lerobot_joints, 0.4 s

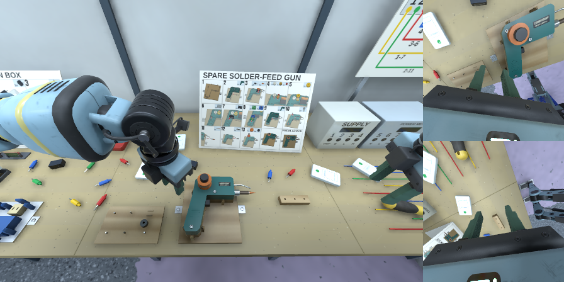R joints 142 83 -106 125 -83 94 146, 383 -395 164, 0 0 -100, -97 25 0, 50. L joints 122 32 -91 120 -86 89 -128, 407 97 135, 0 0 -100, -59 -81 0, 36. Torso joints 391. Base. Head 0 45. Camera 201 0 497, 71 0 -71, 0 -100 0
{"right_j1.pos": 141.8, "right_j2.pos": 82.7, "right_j3.pos": -105.8, "right_j4.pos": 124.8, "right_j5.pos": -83.0, "right_j6.pos": 94.5, "right_j7.pos": 146.2, "right_grip.pos": 45, "left_j1.pos": 122.4, "left_j2.pos": 31.9, "left_j3.pos": -91.1, "left_j4.pos": 119.7, "left_j5.pos": -86.3, "left_j6.pos": 89.4, "left_j7.pos": -128.4, "left_grip.pos": 32, "t1.pos": 391.4, "forward.pos": 0.0, "left.pos": 0.0, "turn_left.pos": 0.0, "pan.pos": -0.1, "tilt.pos": 45.0}

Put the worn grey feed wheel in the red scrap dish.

{"right_j1.pos": 141.6, "right_j2.pos": 82.7, "right_j3.pos": -105.9, "right_j4.pos": 124.7, "right_j5.pos": -83.2, "right_j6.pos": 94.4, "right_j7.pos": 146.2, "right_grip.pos": 45, "left_j1.pos": 119.6, "left_j2.pos": 46.2, "left_j3.pos": -94.5, "left_j4.pos": 132.6, "left_j5.pos": -91.3, "left_j6.pos": 87.3, "left_j7.pos": -125.1, "left_grip.pos": 32, "t1.pos": 392.1, "forward.pos": -0.2, "left.pos": 0.2, "turn_left.pos": 0.0, "pan.pos": -0.1, "tilt.pos": 44.9}
